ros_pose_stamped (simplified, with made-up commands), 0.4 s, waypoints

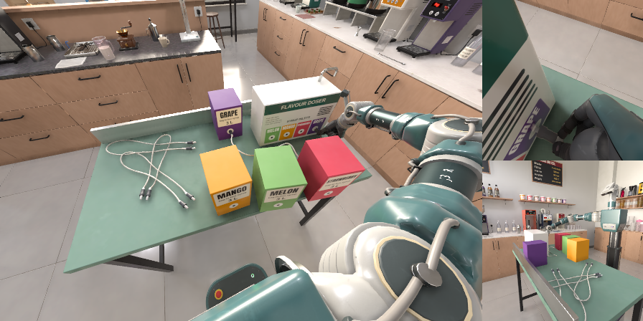R 508 -634 55, 45 46 -77, 1 -86 -51, 0, tips 15 43 124, 15 61 125, 6 44 71, -10 40 63, -21 39 57. Base. Camera 120 -37 612, 56 -24 -80, -40 -92 0
pose: {position: {x: 0.5078, y: -0.6337, z: 0.0551}, orientation: {x: -0.938, y: 0.059, z: -0.224, w: 0.258}}
gripper: {position: 0.0000}
thumb: {thumb_x: 0.0148, thumb_y: 0.0432, thumb_z: 0.1243}
index: {index_x: 0.0154, index_y: 0.0613, index_z: 0.1253}
middle: {middle_x: 0.0063, middle_y: 0.0439, middle_z: 0.0710}
ring: {ring_x: -0.0097, ring_y: 0.0398, ring_z: 0.0627}
little: {little_x: -0.0207, little_y: 0.0389, little_z: 0.0568}
base: {forward: 0.0000, left: 0.0000, turn_left: 0.000}

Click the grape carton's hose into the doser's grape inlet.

pose: {position: {x: 0.5111, y: -0.6334, z: 0.0563}, orientation: {x: -0.938, y: 0.058, z: -0.225, w: 0.258}}
thumb: {thumb_x: 0.0204, thumb_y: 0.0806, thumb_z: 0.1011}
index: {index_x: 0.0230, index_y: 0.0233, index_z: 0.1043}
middle: {middle_x: 0.0063, middle_y: 0.0440, middle_z: 0.0670}
ring: {ring_x: -0.0097, ring_y: 0.0398, ring_z: 0.0587}
little: {little_x: -0.0208, little_y: 0.0397, little_z: 0.0529}
